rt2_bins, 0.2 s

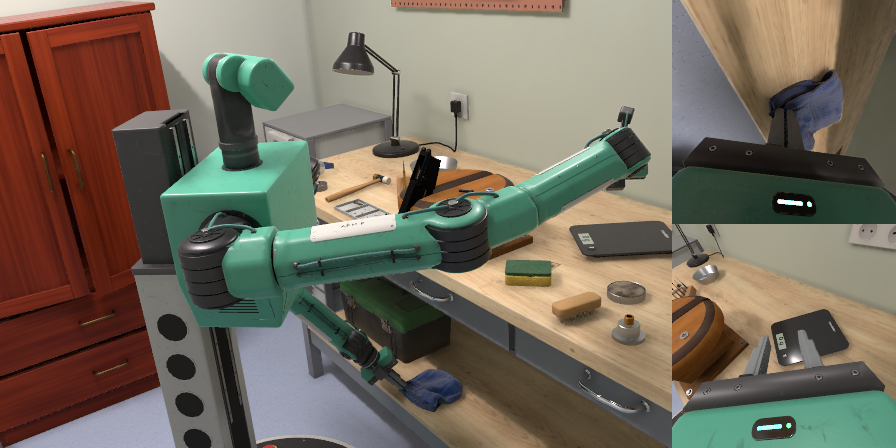R 763 207 1033, 4 86 -50, 100 -5 0, 40. L 245 519 280, 62 16 -77, 74 18 64, 2. Camera 521 -1220 1536, -22 90 -38, 98 19 -11

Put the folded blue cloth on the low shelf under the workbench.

0 128 128 128 128 128 128 162 128 128 126 128 128 128 246
